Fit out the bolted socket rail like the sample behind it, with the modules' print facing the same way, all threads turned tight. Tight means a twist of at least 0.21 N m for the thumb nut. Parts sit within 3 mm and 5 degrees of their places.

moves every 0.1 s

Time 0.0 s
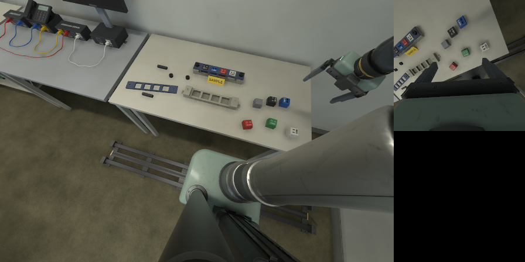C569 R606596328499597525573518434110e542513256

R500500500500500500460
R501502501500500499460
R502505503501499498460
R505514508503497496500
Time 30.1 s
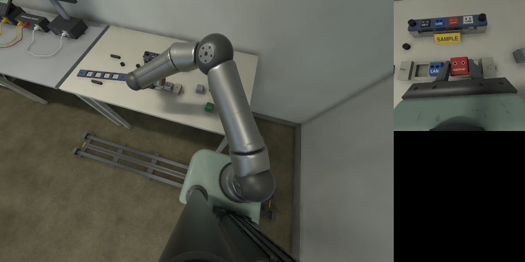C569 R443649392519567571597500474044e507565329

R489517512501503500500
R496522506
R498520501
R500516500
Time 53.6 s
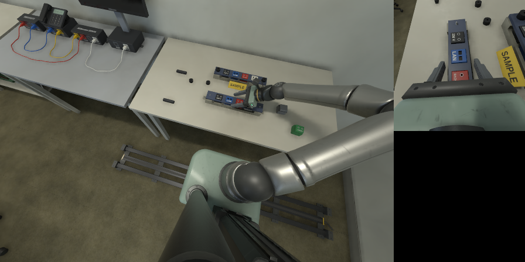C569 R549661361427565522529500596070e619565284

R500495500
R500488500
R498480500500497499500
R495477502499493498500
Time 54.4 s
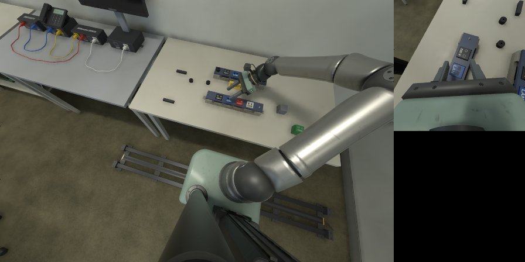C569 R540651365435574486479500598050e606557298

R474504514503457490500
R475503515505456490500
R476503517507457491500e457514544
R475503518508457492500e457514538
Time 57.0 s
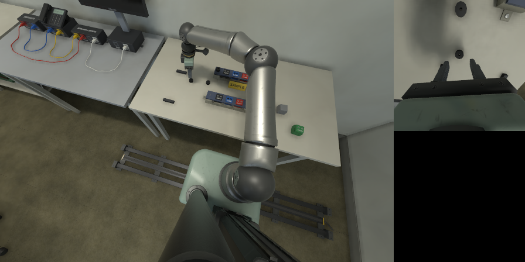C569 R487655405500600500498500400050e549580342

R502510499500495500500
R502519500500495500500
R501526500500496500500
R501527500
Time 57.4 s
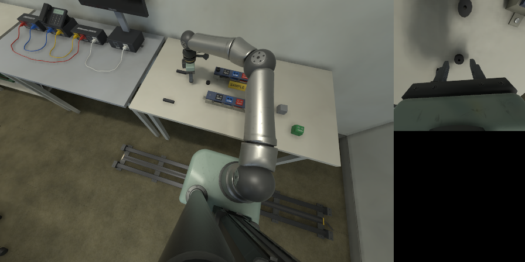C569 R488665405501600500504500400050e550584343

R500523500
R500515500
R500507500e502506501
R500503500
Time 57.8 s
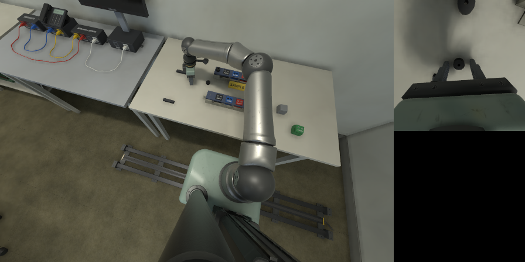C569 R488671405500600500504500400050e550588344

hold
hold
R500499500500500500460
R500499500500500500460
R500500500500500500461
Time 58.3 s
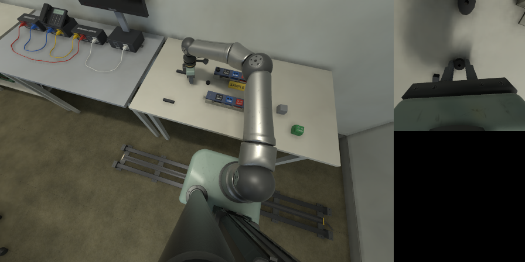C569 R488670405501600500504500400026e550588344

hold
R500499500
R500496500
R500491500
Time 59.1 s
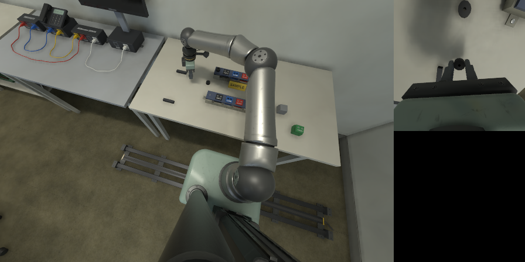C569 R488659405500600500504500400026e550582342

R500487500
R500494500e501500500
R500498500e502502500
hold
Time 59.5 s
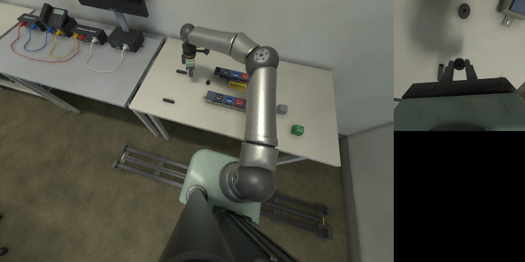C569 R488656405500600500504500400026e550581342

hold
hold
R501497498500497500500
R504495495500492500500
R510495489500481500500
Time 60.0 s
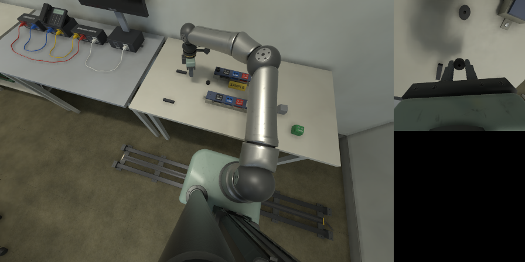C569 R489655404500600500510500401026e552580342

R515497483500469500500
R519498478500461500500e532496492
R521499475500456500500e535498491
R522500474500454500500e534498490
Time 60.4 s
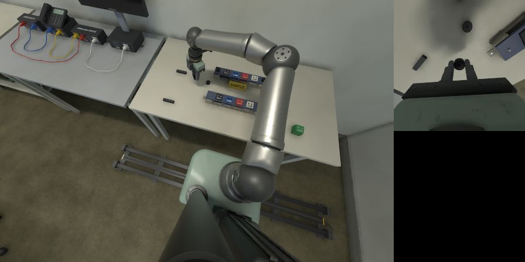C569 R497654394501600501562500422026e565577338

R521500473499454500500e533500489
R522501473499454500500e532501488
R522500474500454500500e531501487
R522500474500454500500e530502486
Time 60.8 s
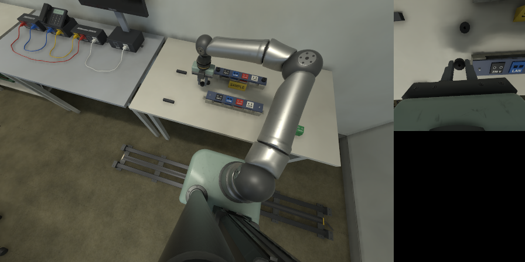C569 R506654383500600501598500482026e580577333

R521501475499455500500e529504486
R519501477499460500500e525505487
R516502481500467500500e520504489
R511505487500478500500e514505493
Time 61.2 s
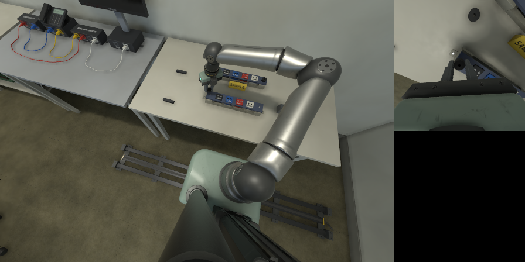C569 R515654372500600500591500542026e591579327

R506508493499487500500
R502507497
hold
R500501500
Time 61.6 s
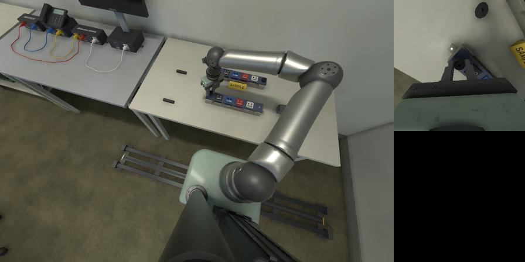C569 R516657370500600500585500552026e593581326

hold
hold
hold
R500502500501500500500
R500503500
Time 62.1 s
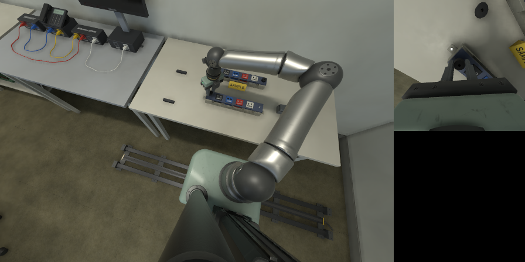C569 R516658370500600500585500552026e593581326

R500505500
R500507500
R500505500500499500500
R500503500
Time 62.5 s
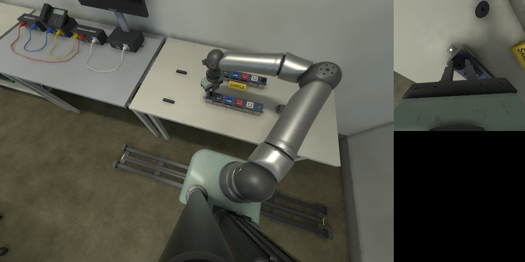C569 R516660371500600500585500553026e593581326

hold
hold
R500502500500510500500
R500502500500522500500e498498500
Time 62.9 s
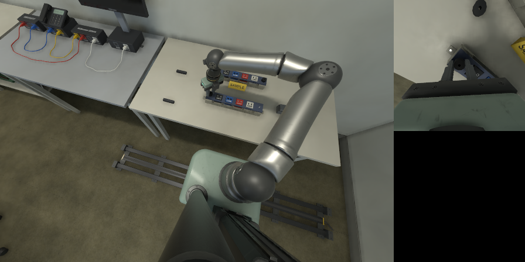C569 R517660371500600500590500543026e593581326

R500502500500537500500
R500502500500551500500e496490499
R500502500499557500500
R500502500499558500500e494487499
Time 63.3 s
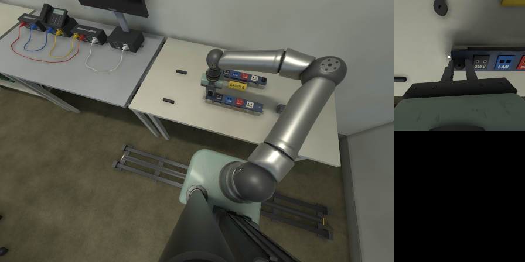C569 R517660371500600500595500469026e591576326

R500502500500559500500
R500502500500558500500e493486498
R500502500500558500500
R500502500500558500500e491485498
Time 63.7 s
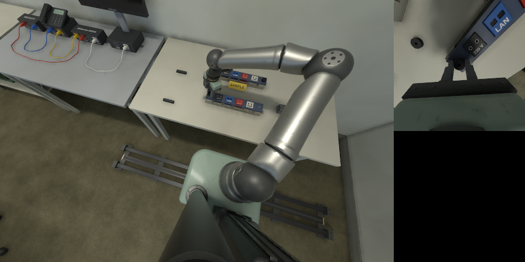C569 R517660371500600500536500407026e588570325

R500502500500559500500
R500502500500558501500e490484497
R500502500500558500500
R500502500500558500500e487484497
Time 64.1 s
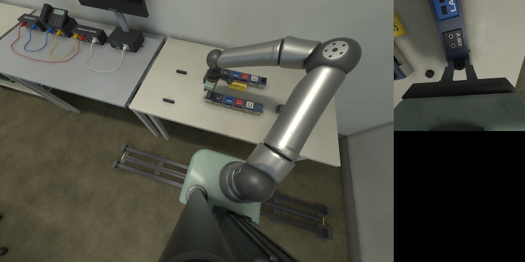C569 R517660370500600500450500414026e583562323

R500502500500558500500
R500502500500558500500e485484497
R500502500500558500500
R500502500500558501500e483484496
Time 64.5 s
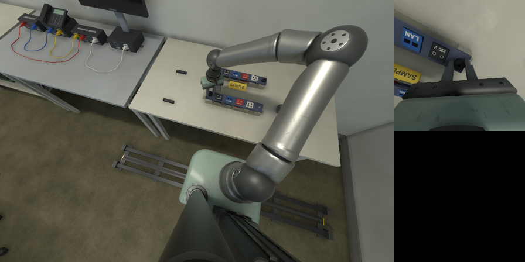C569 R517660370500600500401500484026e576554321

R500502500500558500500
R500502500500559500500e481485496
R500502500500559500500
R500502500500558501500
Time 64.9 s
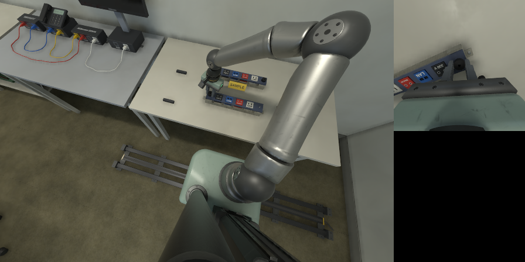C569 R517660370500600500426500567026e568547319

R500502500500558500500e480488496
R500502500500555500500
R500502500500543500500
R500501500500528500500
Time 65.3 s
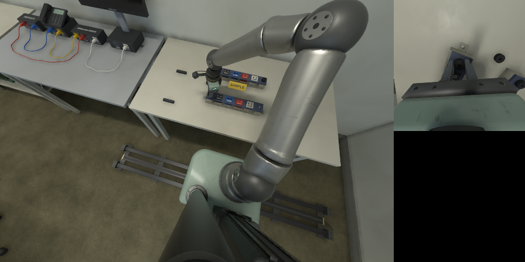C569 R517660370500600500489500599026e560542317

R500500500500514500500
R500498500500505500500
hold
hold
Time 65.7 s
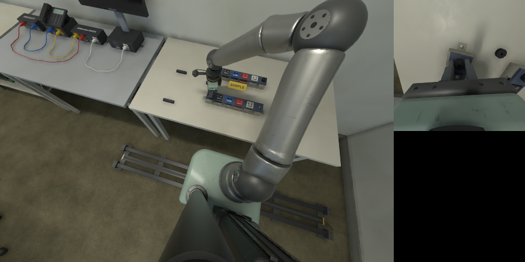C569 R517660370500600500497500600026e558541316

R500498500500500500512
hold
R500498500
hold
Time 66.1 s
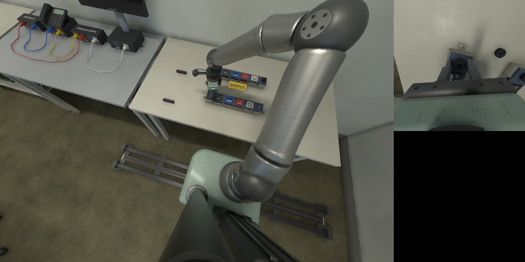C569 R517659370500600500497500600038e558541316

R500500500500493500500e506503502
R500501500500480500500
R500501500500465500500
R500500500500452500500e519512504
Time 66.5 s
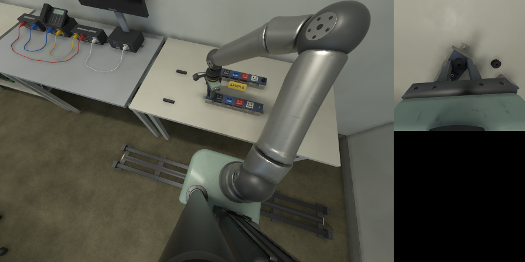C569 R516659370500600500458500591038e562543317

R500501500500444500500
R501501500500442500500
R500500500500442500500e521516506
R500500500500443500500
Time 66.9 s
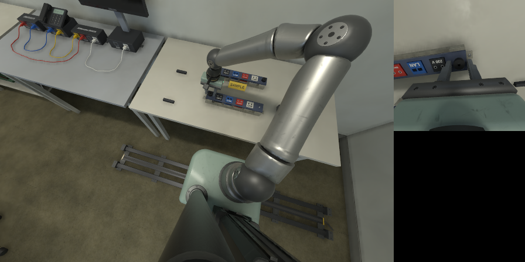C569 R517659371500600500403500525038e571549320

R500501500500443500500e519518506
R500501500500442500500
R501501500500442500500e517518505
R500500500500442500500
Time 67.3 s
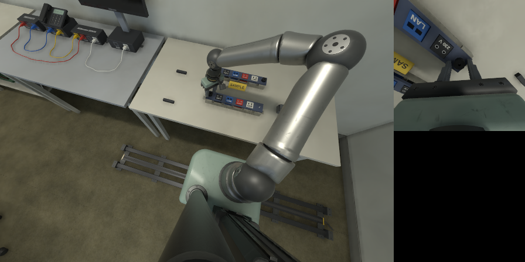C569 R517659370500600500420499440038e579557322

R500500500500443500500e514518504
R499500500501443500500e514519504
R500501500501443500500
R500501500500442499500e511518504
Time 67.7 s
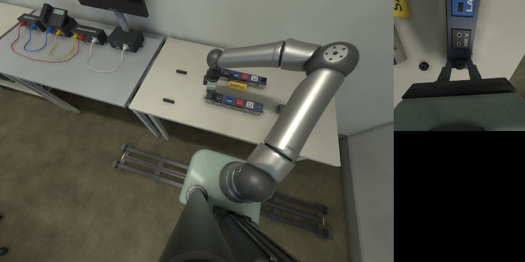C569 R517660371500600500496500400038e585565324

R500501500500442499500
R500500500500443500500e509517503
R500500500500442500500
R500501500500442500500e509516502
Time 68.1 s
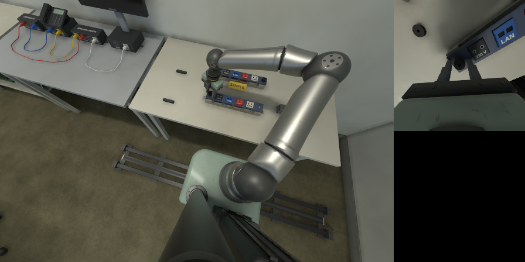C569 R517659371500600500576500435038e589572325

R500501500500443500500
R500500500500442500500e507515502
R500500500500442500500
R500501500500443500500e506513501
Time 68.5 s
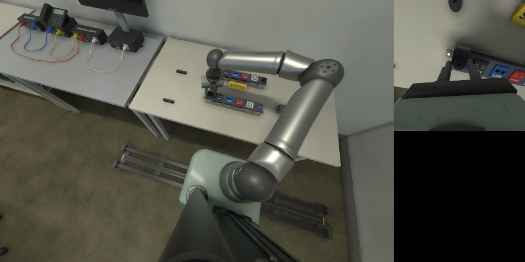C569 R517660371500600500598500518038e592579326

R500500500501453500500
R500500500500472500500
R500500500500488500462
hold
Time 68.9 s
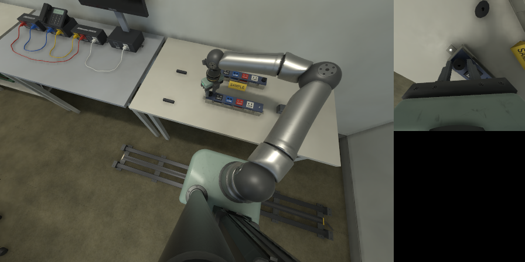C569 R517660370500600500585500553026e593581326

hold
R500500500
R500500500500505500500e501502500
R500500500500514500500e500500500
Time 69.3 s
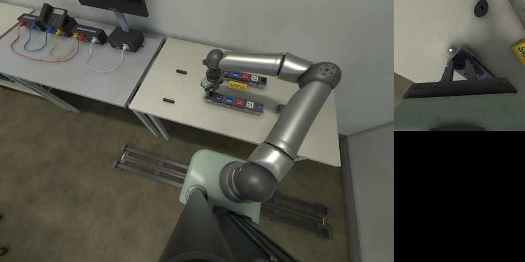C569 R517660371500600500588500547026e593582326

R500500500500529500500
R500500500500545500500e497491499
R500500500500554500500
R500500500500557500500e495486498
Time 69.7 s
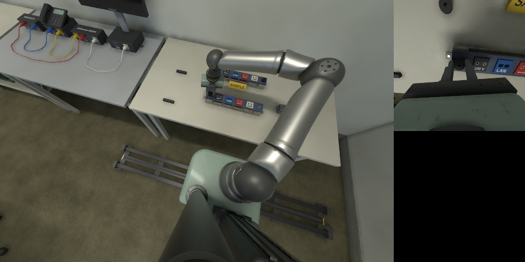C569 R517660371500600500598500479026e592578326

R500500500500558500500
R500500500500558501500e493486498
R500500500500557500500
R499500500500557500500e492486498
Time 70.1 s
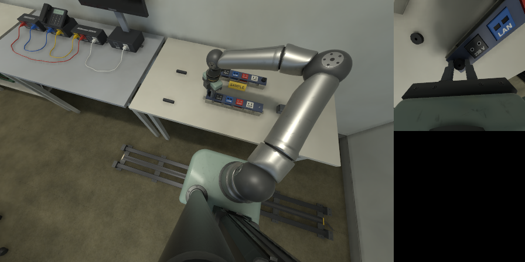C569 R517660371501600500545500411026e588571325

R499500500500558500500
R499500500500558501500e491484497
R499500500500557500500
R499500500500557500500e489484497
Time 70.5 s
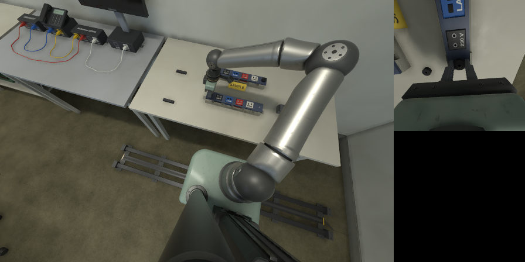C569 R517660370501600500459500409026e584564324

R499500500500558500500
R499500501500557501500e487483496
R499500501500557500500
R499500501500558500500e485484496
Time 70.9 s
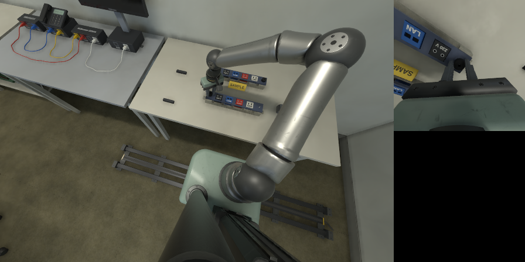C569 R517660370500600500403500474026e578556322

R499500501500557500500
R499500501500557500500
R500500501500558500500e482484495
R500500501500558500500
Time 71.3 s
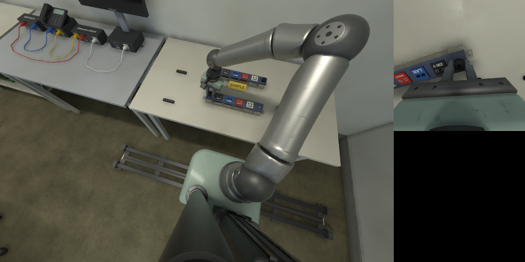C569 R517660370500600499419500558026e570549320

R500500501500558500500e481486495
R500500501500558500500
R500500501500549500500e483489496
R500500501500535500500
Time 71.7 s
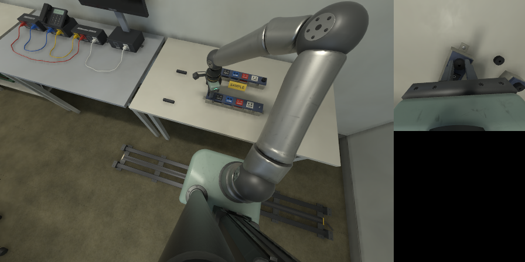C569 R517660370500600500485500599026e562543318

R500500501500520500500
R500500501500508500500
hold
hold
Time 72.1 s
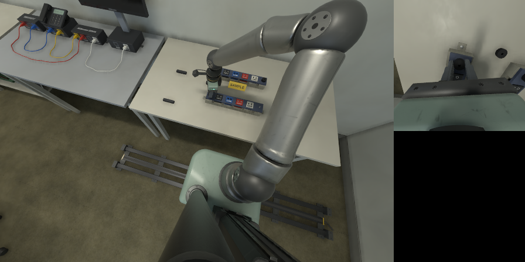C569 R517660370500600500498500600026e559542317

R500500500500499500512
hold
hold
hold
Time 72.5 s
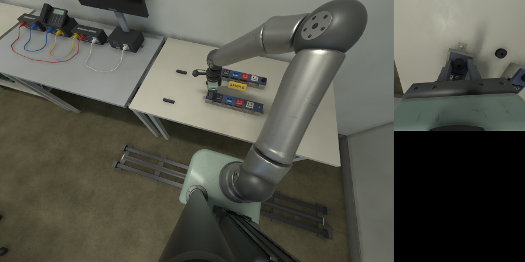C569 R517660370500600500497500600038e559542317

R500500500500492500500
R500500500500479500500e509505502
R501501500500465500500
R501501500500452500500e519512504
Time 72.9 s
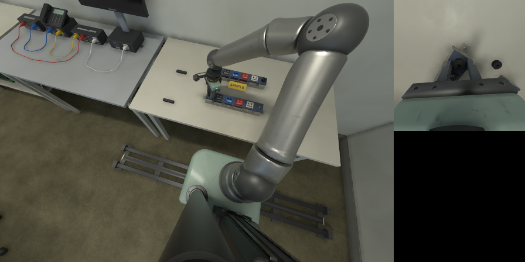C569 R517660370500600500457500590038e563544318

R500500500501445500500
R500500500500443500500e521515505
R499500500500442500500
R500500500500443500500e520517506
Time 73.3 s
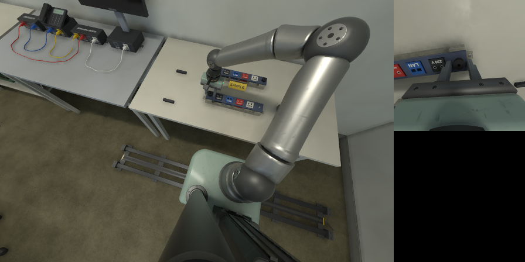C569 R516660371500600500403500524038e572550320

R500500499500443500500
R500501500500442500500e517518505
R500500501501442500500
R500500500501443500500e515518504
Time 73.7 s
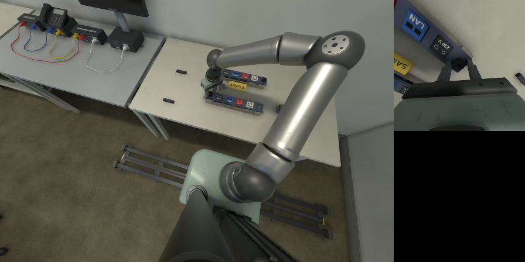C569 R517660371500600500420500440038e580558322

R500500500500442499500
R500501500500442500500e513519504
R500500500500443500500
R501500500500443500500e511517503
